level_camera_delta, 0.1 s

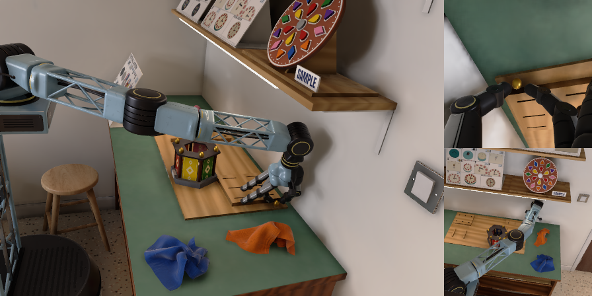R 279 708 1064, -2 97 26, -100 0 -5, 22, tips 0 -24 176, 30 122 159, 0 22 178, -30 119 162. Base. Camera 748, 5 45 89, 99 -12 0

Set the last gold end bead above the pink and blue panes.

R501506501500500500500t500500500i500502498m500500500r500506494 B500500500
